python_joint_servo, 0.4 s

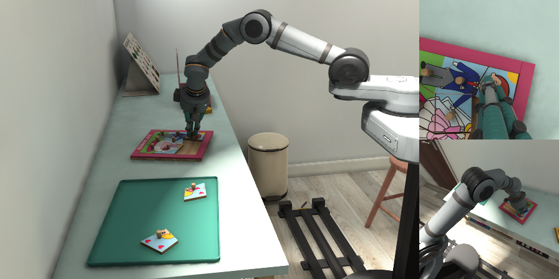R joints 26 -2 59 73 -47 44 38, 646 -392 36, 9 -43 -90, -75 -62 22, 13. Torso joints 716. Base. Camera 689 1094 614, -7 -92 -38, -99 9 -5
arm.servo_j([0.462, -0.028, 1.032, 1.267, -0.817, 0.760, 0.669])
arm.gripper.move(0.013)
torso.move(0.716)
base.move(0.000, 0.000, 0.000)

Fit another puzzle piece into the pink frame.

arm.servo_j([0.461, -0.026, 1.040, 1.255, -0.817, 0.768, 0.670])
arm.gripper.move(0.023)
